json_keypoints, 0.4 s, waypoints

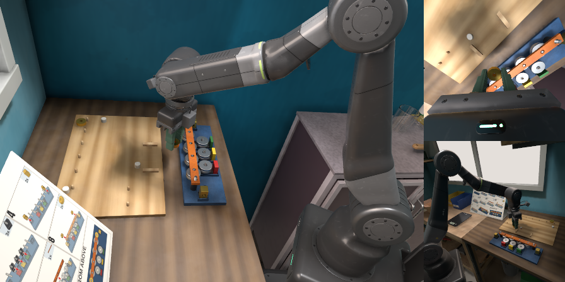R 574 -22 960, 0 0 -100, -15 -99 0, 29. Base. Camera 335 555 1509, 18 -75 -64, -92 -36 17
{"arm": {"points": [573.9, -22.3, 1080.0, 577.7, 1.8, 960.0, 570.4, -46.5, 960.0]}, "base": [0.0, 0.0, 0.000]}

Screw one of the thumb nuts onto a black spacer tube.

{"arm": {"points": [493.4, 18.3, 1069.3, 494.0, 28.5, 949.3, 493.1, 8.0, 949.4]}, "base": [0.0, -0.1, 0.000]}
